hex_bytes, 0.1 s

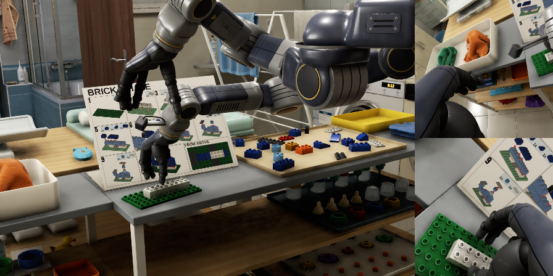R -147 430 1281, -1 100 0, -62 0 78, 38, tips 14 20 124, 24 73 125, 6 73 125, -10 41 61, -22 39 55. L -111 195 1020, 0 100 0, 81 0 -58, 96, tips 15 12 123, 21 -106 124, 4 -106 125, -13 -107 122, -28 -104 102. Base. Camera 487, -1 25 97, 100 3 0

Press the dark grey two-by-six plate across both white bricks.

8008008008008008009A28008008007FD80D8008008008008017FD80D807809811800800800800800800000800800800800800800800800800800800800800800800800800800
